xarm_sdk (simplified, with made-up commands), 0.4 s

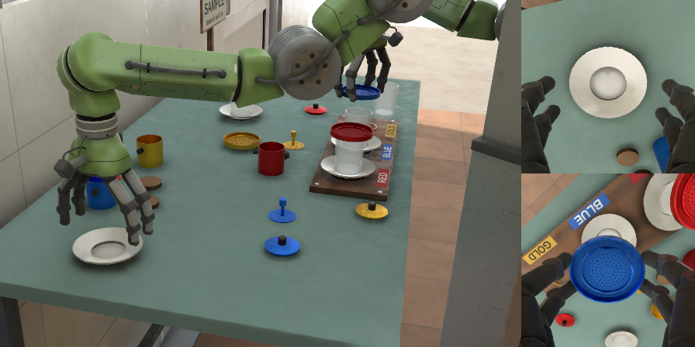R 321 -73 150, 0 0 -100, 0 100 0, 73, tips 18 -46 147, 18 43 146, -18 43 147, -18 -45 147. L 303 561 60, 0 0 -100, 93 37 0, 116, tips 18 66 147, 18 -65 147, -18 -65 147, -18 66 147. Base. Camera -510 994 557, 66 -62 -42, -68 -74 2
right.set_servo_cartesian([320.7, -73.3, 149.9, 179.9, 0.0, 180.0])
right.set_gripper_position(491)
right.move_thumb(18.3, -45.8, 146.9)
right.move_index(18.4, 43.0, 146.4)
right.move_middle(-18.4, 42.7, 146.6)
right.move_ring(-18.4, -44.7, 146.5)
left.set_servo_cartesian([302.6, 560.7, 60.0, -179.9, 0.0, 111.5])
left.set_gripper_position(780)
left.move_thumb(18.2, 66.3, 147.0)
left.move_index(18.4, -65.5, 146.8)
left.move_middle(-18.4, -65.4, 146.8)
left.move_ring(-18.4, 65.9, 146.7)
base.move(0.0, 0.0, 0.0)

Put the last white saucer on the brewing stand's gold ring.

right.set_servo_cartesian([319.6, -71.7, 141.5, 179.9, 0.0, 180.0])
right.set_gripper_position(389)
right.move_thumb(18.0, -42.6, 146.9)
right.move_index(18.4, 33.7, 145.5)
right.move_middle(-18.4, 32.9, 145.9)
right.move_ring(-18.4, -31.6, 145.6)
left.set_servo_cartesian([303.8, 560.6, 50.4, -179.9, -0.1, 111.5])
left.set_gripper_position(782)
left.move_thumb(18.3, 66.2, 147.0)
left.move_index(18.4, -65.8, 146.7)
left.move_middle(-18.4, -65.7, 146.8)
left.move_ring(-18.4, 65.7, 146.6)
base.move(0.1, 0.2, 0.0)
